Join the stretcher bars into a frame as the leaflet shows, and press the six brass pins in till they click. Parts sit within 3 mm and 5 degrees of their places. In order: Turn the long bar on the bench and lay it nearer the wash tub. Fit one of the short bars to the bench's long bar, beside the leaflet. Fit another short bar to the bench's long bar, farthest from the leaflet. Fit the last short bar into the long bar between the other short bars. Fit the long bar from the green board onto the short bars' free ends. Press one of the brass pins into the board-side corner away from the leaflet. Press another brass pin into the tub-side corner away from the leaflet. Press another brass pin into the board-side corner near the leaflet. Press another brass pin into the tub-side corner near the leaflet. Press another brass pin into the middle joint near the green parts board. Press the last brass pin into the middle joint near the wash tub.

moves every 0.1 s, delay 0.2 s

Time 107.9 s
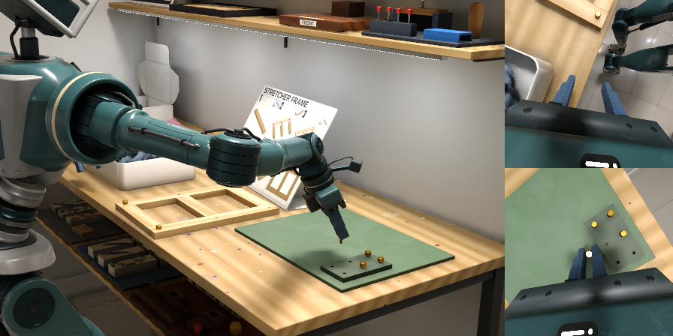C516 R550648624541591512526501404012e498588551 L391645728529591469427499431049e303582732

R475499550500487500500e512505529
R475499551500487500500
R474500550500487501500
R474500550500487500500
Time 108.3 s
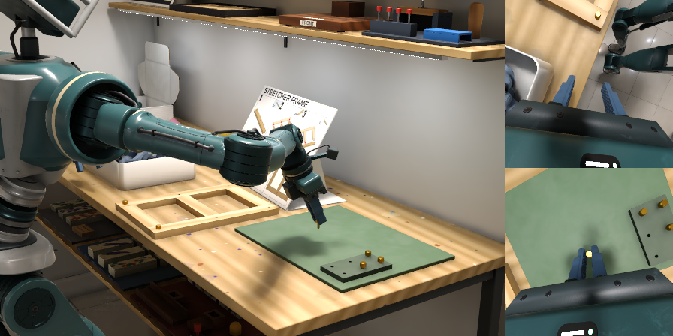C516 R541647642538591517542500409012e501590560 L391645728529591469427499431049e303582732

R474499550501486500500
R474499550501486500500
R475499550500487500500e504505540
R474500550500487500500e503501542
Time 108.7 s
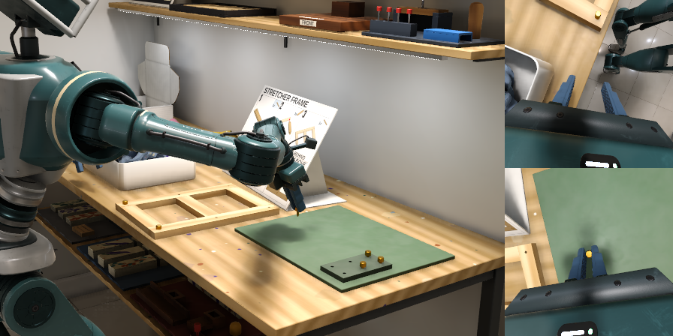C516 R530647663534591525558500419012e505594574 L391645728528591469427499431049e303582732

R474500549500487500500e500502541
R476501545500488500500
R479504539501489500500
R486511527501492500500
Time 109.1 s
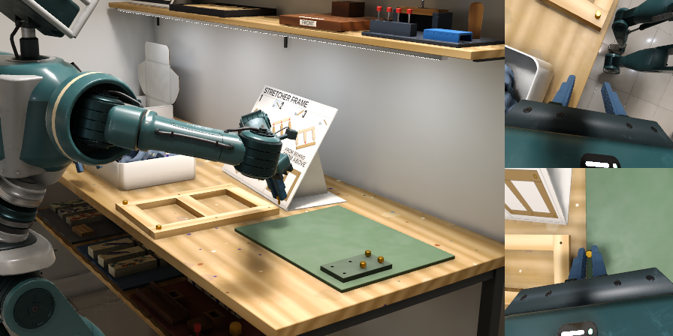C516 R519647684529591530573500431012e506595591 L391645728528591469427499431049e303582732

R493516514
R498512505
R499505501
hold
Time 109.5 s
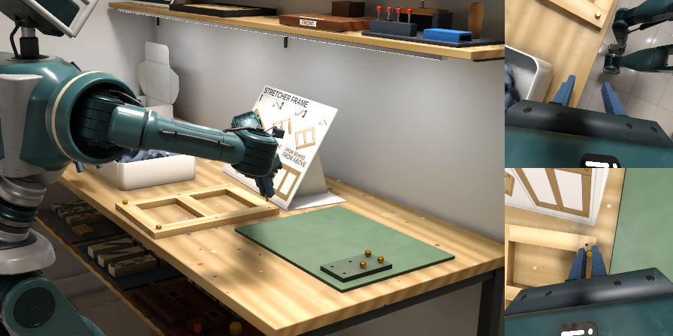C516 R512651695525591534580500440012e504598602 L391645728529591469427499431049e303582732

hold
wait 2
R501500502
R502500504
R502500505
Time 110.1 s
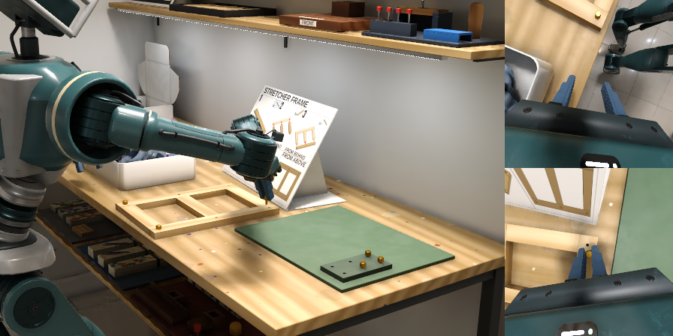C516 R512652696525591534580500440012e504599602 L391645728529591469427499431049e303582732

R503499505
R502499505
R502500504
R502501504
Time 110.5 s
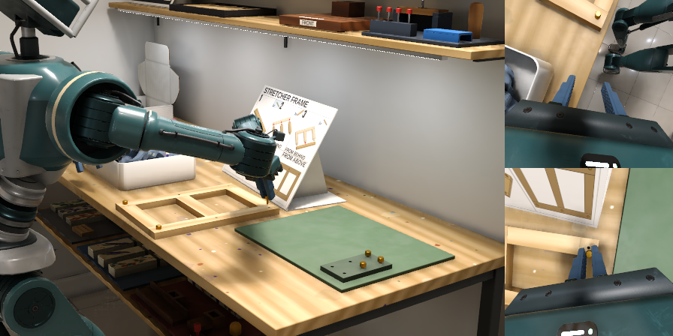C516 R513652698525591534580500440012e503599604 L391645728529591469427499431049e303582732

R502501504
R501502502
R501504501
R500506500
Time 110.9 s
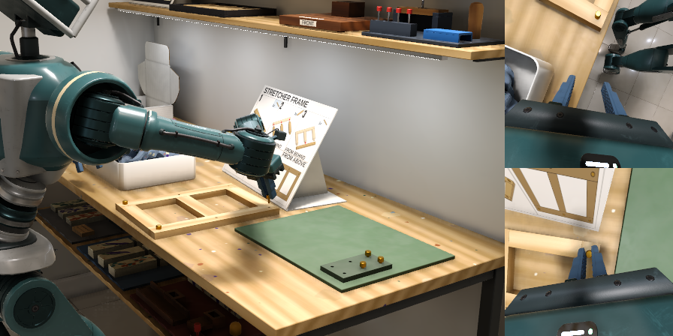C516 R514652699525591534580500440012e503599605 L391645728529591469427499431049e303582732

R500506500
R500505500
R500505500
hold
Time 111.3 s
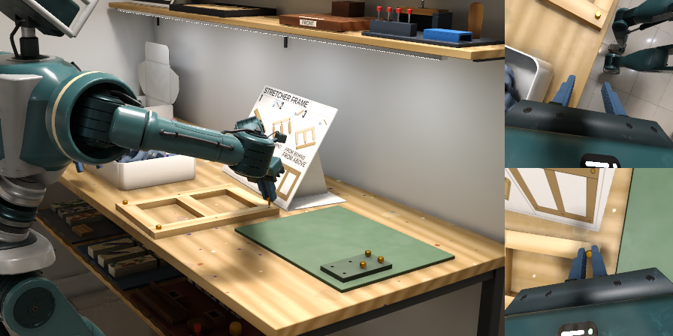C516 R514654699525591534580500440012e503600606 L391645728529591469427499431049e303582732

hold
hold
R501500500
R502500501
hold
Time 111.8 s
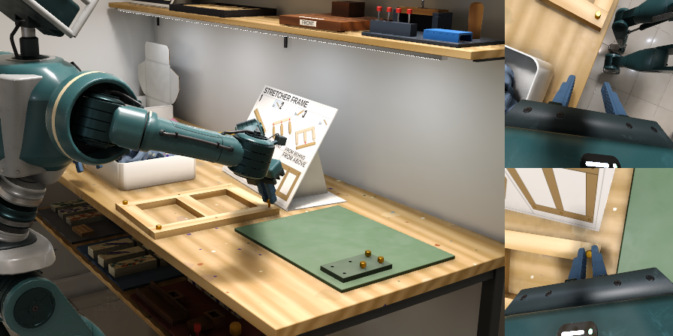C516 R514655700525591534580500440012e503600606 L391645728529591469427499431049e303582732

R501500501500500500514
hold
hold
hold
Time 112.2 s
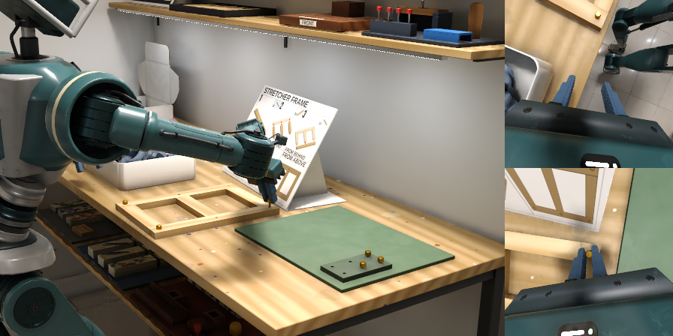C516 R515655700525591534580500440014e502600606 L391645728529591469427499431049e303582732

R500499500
R501494501
R501489502500500500482
R501490502
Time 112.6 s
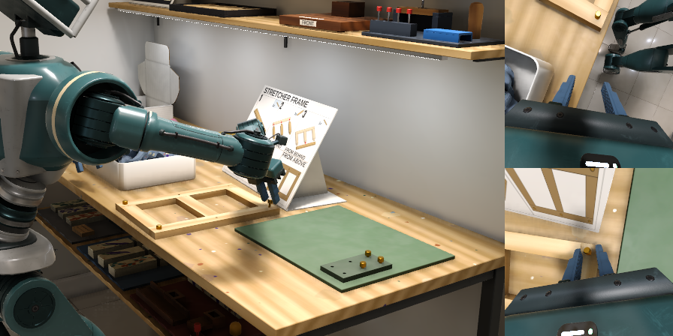C516 R515655700525591534580500440026e503600606 L391645728529591469427499431049e303582732

hold
hold
hold
hold
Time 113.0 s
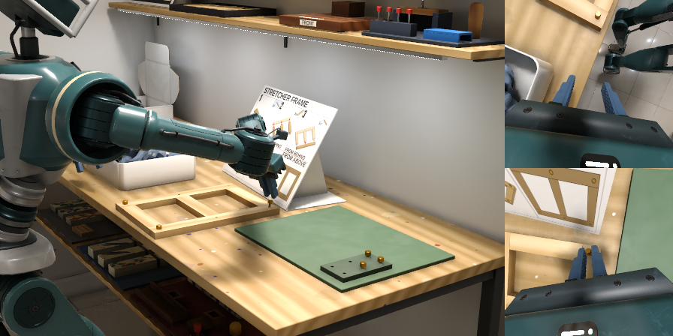C516 R515652701525591534580500440007e503599606 L391645728529591469427499431049e303582732

R500501500
R500504500
R500507500
R500509500
R500509500
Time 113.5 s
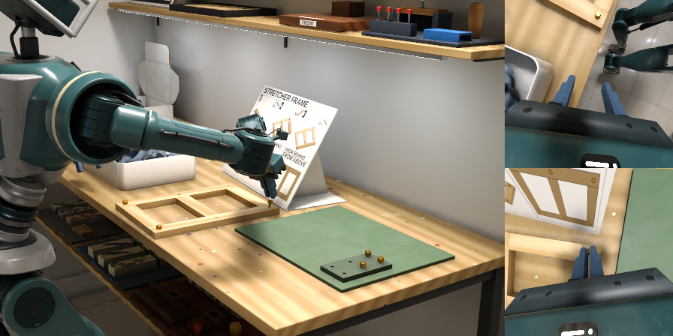C516 R515653701525591534580500440005e503599607 L391645728529591469427499431049e303582732

R500510499
R500512498
R501513498
R501514498
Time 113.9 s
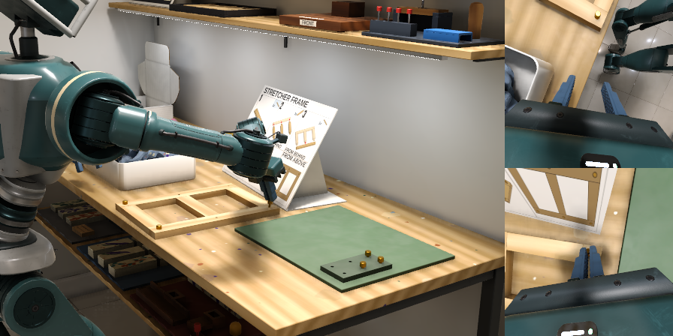C516 R515655701525590535580501440005e502600606 L391645728529591469427500431049e303582732

hold
R501513497
R501506497
R501500497
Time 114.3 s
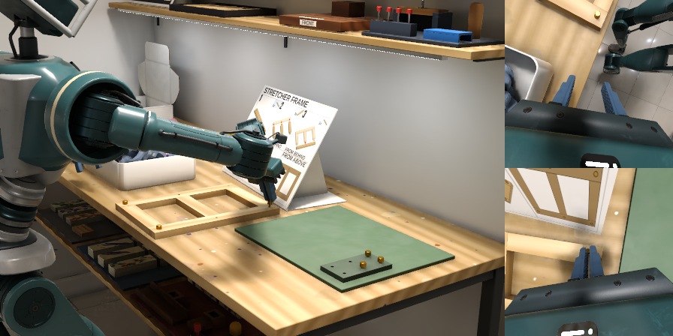C516 R515655701526590536580501440006e502600606 L391645728529591469427500431049e303582732

R502498498
hold
hold
hold
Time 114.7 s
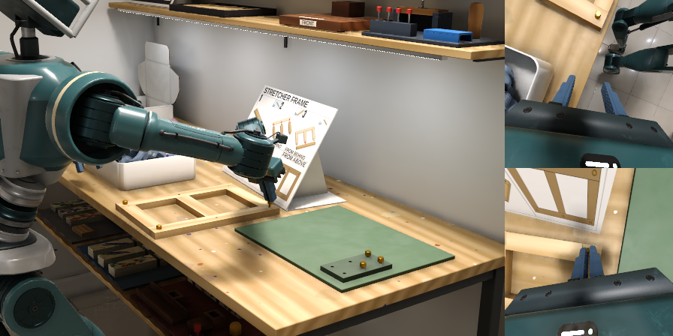C516 R515654700525591534580500440005e502600606 L391645728529591469427499431049e303582732

R500495501499500500500
R500491501497498501505
R499492502494495503500
R499497502490491505510
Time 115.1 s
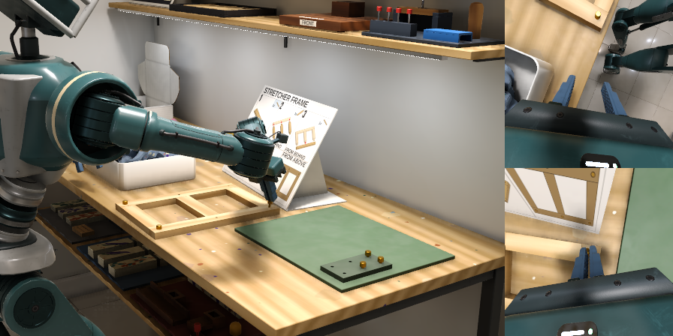C516 R515654700525591533580500440005e502599607 L391645728529591469427499431049e303582732

R498500502488488506500
R498501502487488507505
R498501502487488507500
R499500502487487507506
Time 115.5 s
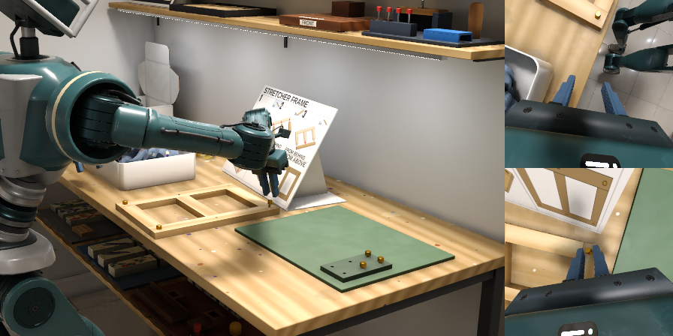C516 R515652701515596522587498452021e501596615 L391645728529591469427499431049e303582732

R500501501487487506500
R499501501487489506500
R499500501490491504500
R499500501494494503500
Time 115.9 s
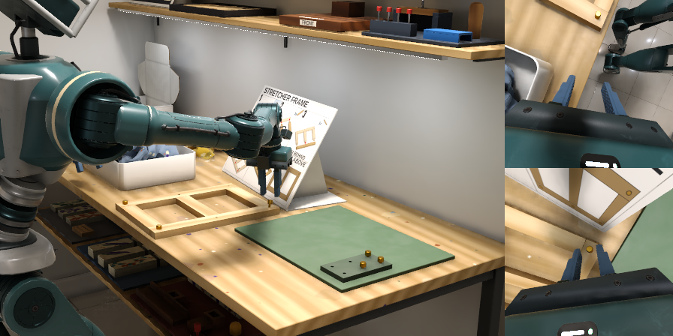C516 R514652702503600505595499468028e495593628 L391645728528591469427499431049e303582732

R500500500497497501500
R500500500499499500503
hold
hold
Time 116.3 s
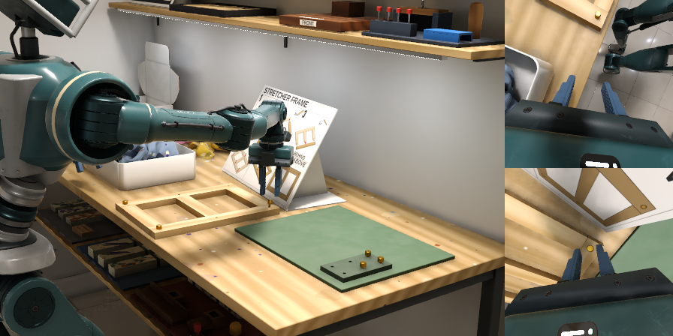C516 R514652702499600496597500476028e492592632 L391645728529591469427499431049e303582732

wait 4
R500501499
hold
hold
hold
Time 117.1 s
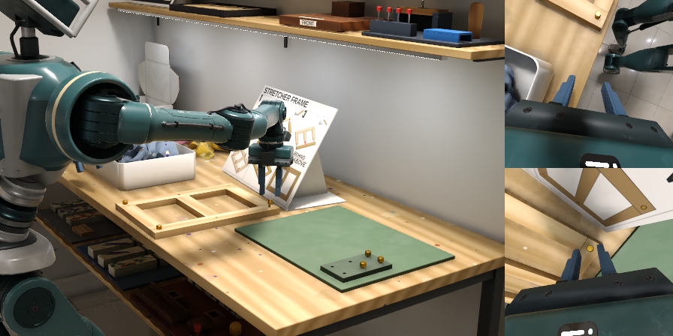C516 R514652702500600497597500476031e493592632 L391645728529591469427499431049e303582732

R501504501500501501497
R502508501500502501500
R502510501
R501509501500501500500
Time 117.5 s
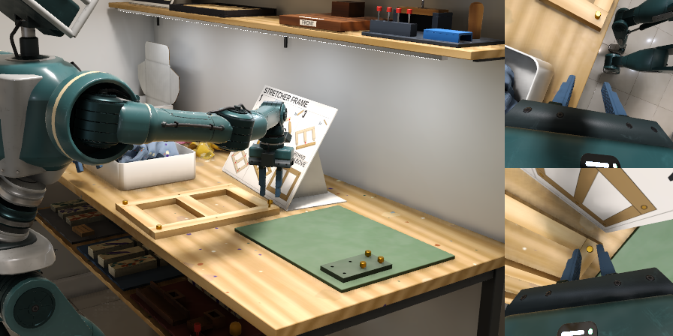C516 R515654702499600497597500474028e492593633 L391645728529591469427499431049e303582732

R500506500
hold
hold
R500500500500500500472
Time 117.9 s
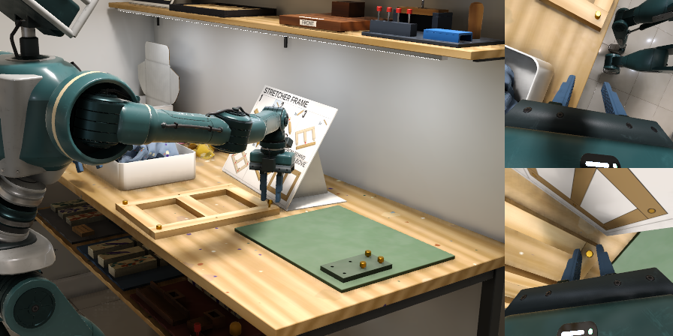C516 R515657702499600497596500474028e491594633 L391645728529591469427499431049e303582732

hold
hold
hold
hold
